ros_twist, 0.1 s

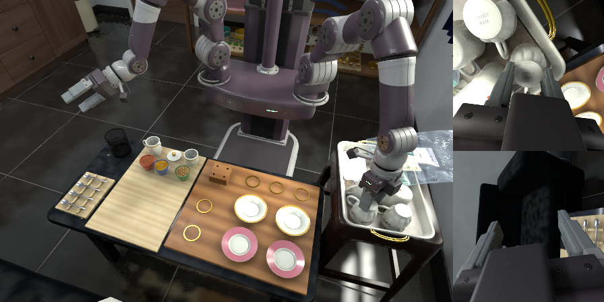R 447 -497 317, 73 -59 -34, -54 -21 -81, 85. L 409 420 162, 9 10 -99, 75 -66 0, 41. Base. Camera 937 179 822, -64 -23 -73, -33 94 -1

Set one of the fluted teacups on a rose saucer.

right_twist: {linear: {x: 0.025, y: 0.087, z: -0.010}, angular: {x: 0.15, y: -0.08, z: 0.26}}
right_gripper: {position: 0.085}
left_twist: {linear: {x: 0.001, y: 0.001, z: 0.078}, angular: {x: 0.00, y: 0.00, z: 0.00}}
left_gripper: {position: 0.030}
cmd_vel: {linear: {x: 0.000, y: 0.000}, angular: {z: 0.00}}
